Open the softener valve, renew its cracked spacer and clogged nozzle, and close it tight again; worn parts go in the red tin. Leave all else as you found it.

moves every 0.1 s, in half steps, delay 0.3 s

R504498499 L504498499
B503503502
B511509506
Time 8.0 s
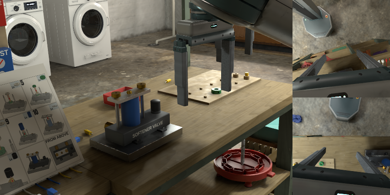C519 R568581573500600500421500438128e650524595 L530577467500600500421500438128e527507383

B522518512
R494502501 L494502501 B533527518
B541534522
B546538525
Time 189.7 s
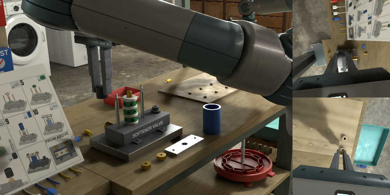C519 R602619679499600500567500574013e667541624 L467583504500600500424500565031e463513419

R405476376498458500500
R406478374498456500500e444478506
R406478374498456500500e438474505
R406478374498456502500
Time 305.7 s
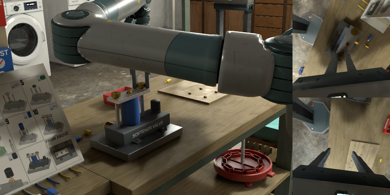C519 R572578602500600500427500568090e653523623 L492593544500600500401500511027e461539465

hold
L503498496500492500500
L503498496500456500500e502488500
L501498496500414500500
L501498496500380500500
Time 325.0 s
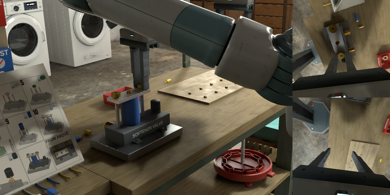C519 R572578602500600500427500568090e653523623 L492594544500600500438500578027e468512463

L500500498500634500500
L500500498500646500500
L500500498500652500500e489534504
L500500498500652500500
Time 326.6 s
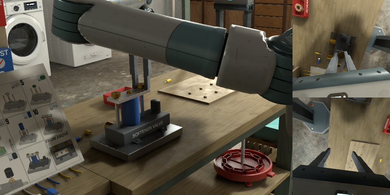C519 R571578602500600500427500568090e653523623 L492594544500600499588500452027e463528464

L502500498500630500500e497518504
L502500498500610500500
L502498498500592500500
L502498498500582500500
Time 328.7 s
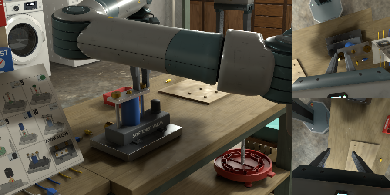C519 R572578602500600500427500568090e653522623 L492594544500600500421500439025e462536465

L500500498500560500500
L500500498502546500500
hold
hold
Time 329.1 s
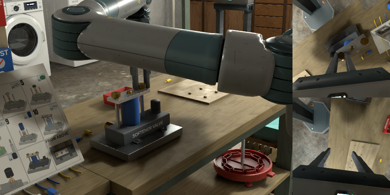C519 R572578602500600500427500568090e653523623 L492594544500600500406500466025e462537465

L501498496500508500500
hold
hold
hold
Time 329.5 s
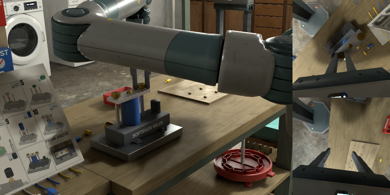C519 R572578602500600500427500568090e653523623 L492594544500600500401500483026e461538464

L501498496500504500518
hold
hold
hold
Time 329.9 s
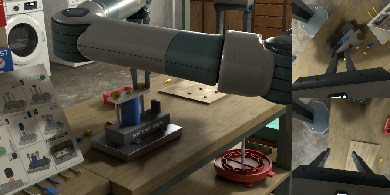C519 R572578602500600500427500568090e653523623 L492594544500600500401500484032e461538464

L500488498
L502468498
L501444486
L501420464
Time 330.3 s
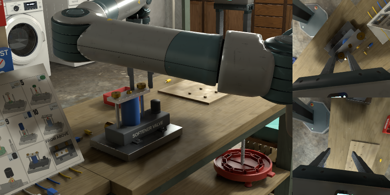C519 R572578602500600500427500568090e653523623 L492594544500600500401500485044e461538464

L499416431
L499426398
L496444373500500500540e482476393
L496456359500500500540e483482377
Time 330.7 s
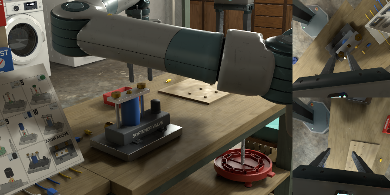C519 R572578602500600500427500568090e653523623 L492585541500600500401500485044e462534463

L495460353498500498540
L497462353498500498516
L497462353
L497464355
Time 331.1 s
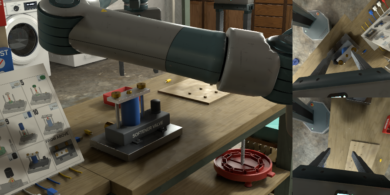C519 R571578602500600500427500568090e653522623 L491576523499600501401500485084e459529448

L498472371
L501490400e509504410
L500502435
hold
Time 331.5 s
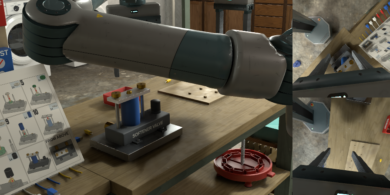C519 R571578602500600500427500568090e653523623 L490571501500600501401500486100e458529428

hold
L503500494
hold
hold
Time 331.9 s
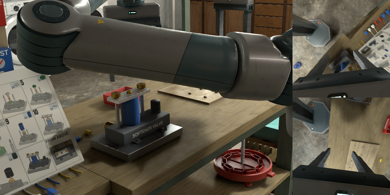C519 R571578602500600500427500568090e653523623 L490570490500600501401500485100e459529415

hold
hold
hold
hold
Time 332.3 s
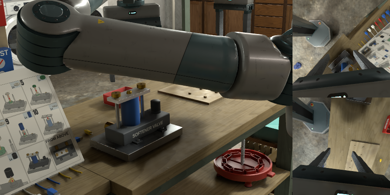C519 R571578602500600500427500568090e653523623 L490571490500600500401500485100e459529415

hold
hold
hold
hold
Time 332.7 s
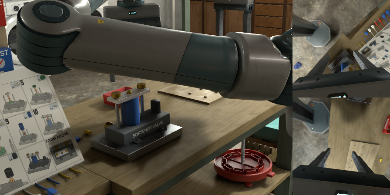C519 R571578602500600500427500568090e653523623 L490571490500600500401500485100e459529415

hold
hold
hold
hold
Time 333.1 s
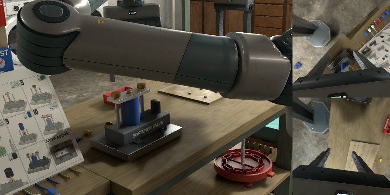C519 R571578602500600500427500568090e653523623 L490571490500600500401500485100e459529415

done
